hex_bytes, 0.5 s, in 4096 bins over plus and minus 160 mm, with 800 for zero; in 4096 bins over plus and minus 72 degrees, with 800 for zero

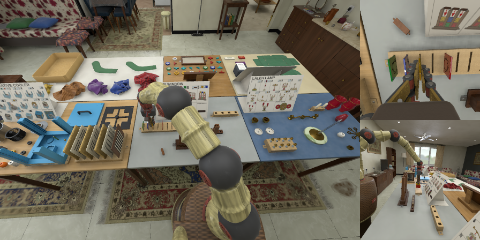R -203 845 568, 0 100 0, 100 0 5, 3. Base. Camera 915, 0 81 58, 100 -1 0

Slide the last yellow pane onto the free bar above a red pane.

7F783367D7FF80481CFFF800800800
